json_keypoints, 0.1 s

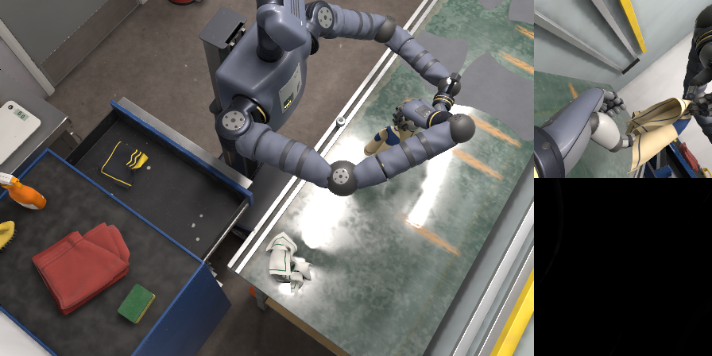R 462 47 378, -16 7 -99, -89 43 17, 0, tips 17 46 122, 21 60 125, 4 59 125, -12 54 122, -27 56 109. L 521 119 256, -52 -85 -5, -85 53 0, 49, tips 15 -15 124, 21 -79 125, 4 -79 125, -13 -79 122, -27 -82 109. Base. Camera 485 -710 1581, -21 32 -92, 86 52 -2
{"right": {"points": [481.3, 38.8, 496.0, 471.3, 42.5, 376.1, 453.6, 51.1, 379.5], "thumb": [17.1, 45.8, 121.7], "index": [21.1, 59.6, 125.5], "middle": [4.0, 59.2, 125.1], "ring": [-12.4, 53.5, 121.6], "little": [-27.4, 56.3, 109.4]}, "left": {"points": [584.0, 221.4, 261.9, 491.6, 137.6, 255.6, 550.4, 101.3, 255.4], "thumb": [14.6, -15.1, 123.9], "index": [21.1, -79.2, 125.2], "middle": [3.7, -79.2, 125.4], "ring": [-12.6, -79.4, 121.7], "little": [-27.1, -81.8, 109.4]}, "base": [0.0, 0.0, 0.000]}

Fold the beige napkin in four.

{"right": {"points": [481.3, 38.9, 496.1, 471.3, 42.6, 376.2, 453.5, 51.1, 379.6], "thumb": [17.2, 57.8, 116.5], "index": [20.4, 47.8, 121.3], "middle": [4.3, 53.7, 122.8], "ring": [-12.4, 53.4, 121.6], "little": [-27.0, 56.9, 109.4]}, "left": {"points": [576.2, 209.3, 261.9, 483.8, 125.5, 255.7, 542.6, 89.2, 255.5], "thumb": [14.7, -15.7, 123.9], "index": [21.0, -79.4, 125.2], "middle": [3.8, -78.7, 125.4], "ring": [-12.6, -79.6, 121.8], "little": [-27.1, -81.5, 109.3]}}
